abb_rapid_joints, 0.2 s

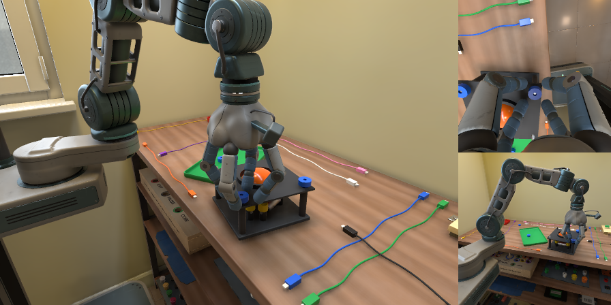R joints 17 56 23 88 0 69 161, 336 -448 99, 0 0 -100, -58 82 0, 42, tips 0 -30 157, 31 0 158, 0 31 157, -30 0 157. Torso joints 572. Base. Camera 95 -787 345, 50 78 -38, 83 -55 -3
MoveAbsJ [17.3,56.3,23.1,88.1,0.1,68.9,161.2], vmax, fine, tool0;
g_MoveTo 42.2;
Set_thumb [0.0,-30.4,157.3];
Set_index [30.6,0.0,157.6];
Set_middle [0.0,30.8,157.3];
Set_ring [-29.8,0.0,157.2];
Set_torso [571.7];
Set_base [0.0,0.0,0.0];

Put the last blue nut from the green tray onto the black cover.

MoveAbsJ [17.4,55.5,21.1,87.3,0.1,71.7,158.8], vmax, fine, tool0;
g_MoveTo 41.3;
Set_thumb [0.0,-31.3,157.6];
Set_index [29.8,0.0,157.6];
Set_middle [0.0,29.9,157.4];
Set_ring [-29.9,0.0,157.2];
